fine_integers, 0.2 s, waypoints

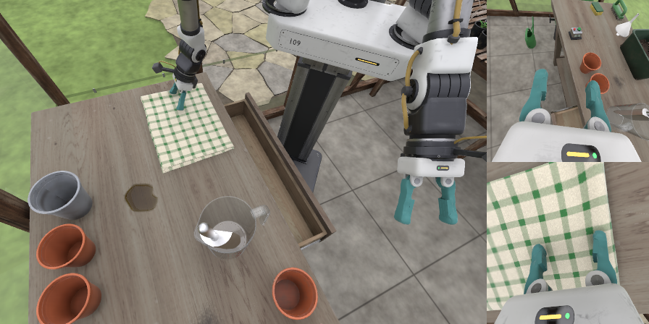R 288 -457 900, 31 -30 -90, -70 -72 0, 72. L 573 203 1162, 75 31 -58, 37 -93 0, 59. Camera 801 -39 1511, -50 -15 -85, -36 93 5
28773,-45655,89959,27000,-10952,6053,7198,57317,20291,116249,-25973,-5008,-13358,5910

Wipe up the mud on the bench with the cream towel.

28869,-45599,90018,27008,-10953,6042,7200,57342,20273,116237,-26054,-4836,-13382,5910
